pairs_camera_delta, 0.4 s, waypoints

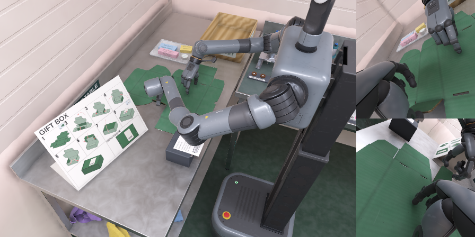R 67 -171 1622, -1 68 73, -60 58 -55, 50, tips 17 0 124, 27 88 125, 6 44 74, -13 41 66. L -96 -102 1502, -1 60 80, 2 80 -60, 28, tips 17 -16 107, 27 -76 109, 6 -44 75, -13 -40 67. Base. Camera 1099, 0 -67 -74

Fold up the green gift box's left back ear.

R: position x=+3 y=+8 z=+11 rotation rx=-0.4 ry=+0.2 rz=-0.3 grip=+2 thumb thumb_x=+0 thumb_y=+1 thumb_z=+0 index index_x=+1 index_y=+5 index_z=+0 middle middle_x=+0 middle_y=+0 middle_z=+0 ring ring_x=+0 ring_y=+0 ring_z=+0 | L: position x=+23 y=-41 z=+42 rotation rx=+0.1 ry=+0.3 rz=-0.3 grip=-1 thumb thumb_x=+2 thumb_y=-2 thumb_z=-1 index index_x=+1 index_y=+0 index_z=+0 middle middle_x=+0 middle_y=+0 middle_z=+0 ring ring_x=+0 ring_y=+0 ring_z=+0 | base forward=+0 left=+0 turn_left=-0.1
